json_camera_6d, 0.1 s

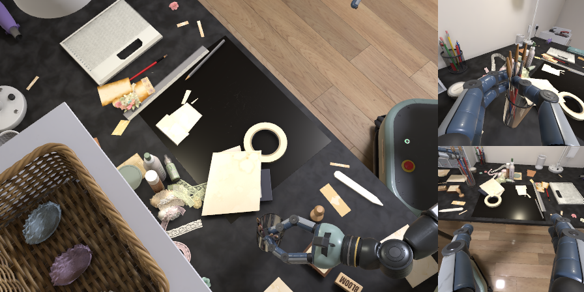R 273 -390 1154, -58 72 37, -69 -68 24, 126, tips 0 -75 146, 12 74 147, -12 74 147. L 116 191 1018, -90 -10 43, 23 -93 28, 3, tips 0 10 146, 12 -10 147, -12 -10 147. Camera 1206, -6 -37 -93
{"right": {"position": [0.273, -0.390, 1.154], "rotation": [-0.431, 0.117, -0.895, -0.691, -0.681, 0.244], "gripper": 0.126, "thumb": [0.000, -0.075, 0.146], "index": [0.012, 0.074, 0.147], "middle": [-0.012, 0.074, 0.147]}, "left": {"position": [0.116, 0.191, 1.018], "rotation": [-0.371, -0.350, -0.860, 0.233, -0.932, 0.278], "gripper": 0.003, "thumb": [0.000, 0.010, 0.146], "index": [0.012, -0.010, 0.147], "middle": [-0.012, -0.010, 0.147]}}

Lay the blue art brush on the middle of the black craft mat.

{"right": {"position": [0.273, -0.390, 1.154], "rotation": [-0.432, 0.116, -0.894, -0.691, -0.681, 0.245], "gripper": 0.126, "thumb": [0.000, -0.075, 0.146], "index": [0.012, 0.074, 0.147], "middle": [-0.012, 0.074, 0.147]}, "left": {"position": [0.116, 0.191, 1.018], "rotation": [-0.371, -0.349, -0.860, 0.233, -0.932, 0.278], "gripper": 0.000, "thumb": [0.000, 0.003, 0.143], "index": [0.012, -0.006, 0.144], "middle": [-0.012, -0.006, 0.144]}}
